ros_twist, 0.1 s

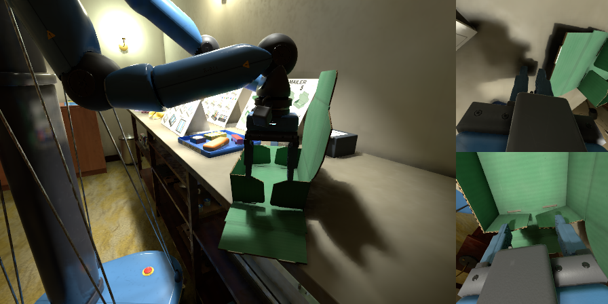R 529 -169 83, 0 0 -100, 99 -16 0, 74. L 609 232 22, -9 -44 -89, -17 -87 45, 16. Base. Camera 457 -604 272, -3 95 -32, 100 3 0

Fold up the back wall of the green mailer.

right_twist: {linear: {x: 0.000, y: 0.000, z: 0.000}, angular: {x: 0.01, y: -0.03, z: 0.00}}
right_gripper: {position: 0.066}
left_twist: {linear: {x: -0.002, y: -0.070, z: -0.020}, angular: {x: 0.00, y: 0.00, z: 0.00}}
left_gripper: {position: 0.000}
cmd_vel: {linear: {x: 0.000, y: 0.000}, angular: {z: 0.00}}
